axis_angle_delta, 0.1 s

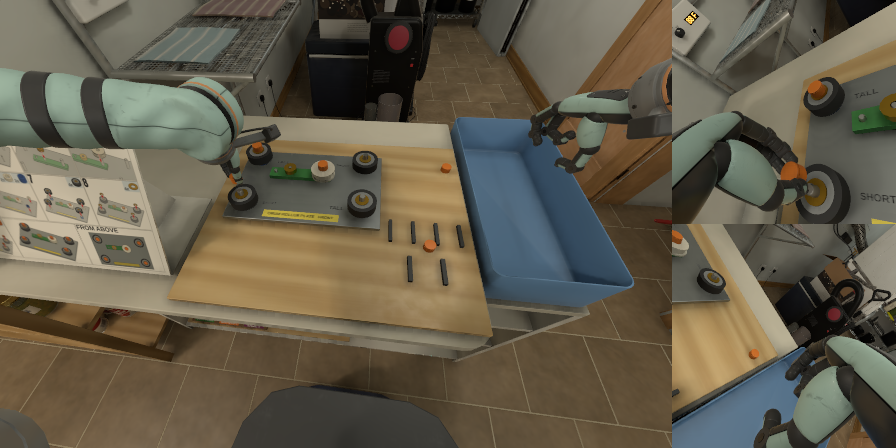R 526 -253 185, 0 0 -100, 94 34 0, 22, tips 13 16 90, 14 63 91, 5 37 62. L 526 259 98, 1 0 -100, -75 -66 -1, 14, tips 13 -26 104, 18 -52 105, 4 -53 105. Base. Head 7 42. Camera 194 11 445, 56 9 -82, 12 -99 -3

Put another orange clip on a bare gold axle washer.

right position: 0.0 0.0 0.0; gripper: 2.2; thumb: 0.0 0.0 0.0; index: 0.0 0.0 0.0; middle: 0.0 0.0 0.0
left position: -0.7 0.1 -0.2; rotation: 0.01 0.37 -0.93 1.2; gripper: 0.0; thumb: 0.1 -0.9 -0.3; index: 0.0 0.6 -0.2; middle: 0.0 0.3 -0.1
base: 0.0 0.0 0.0
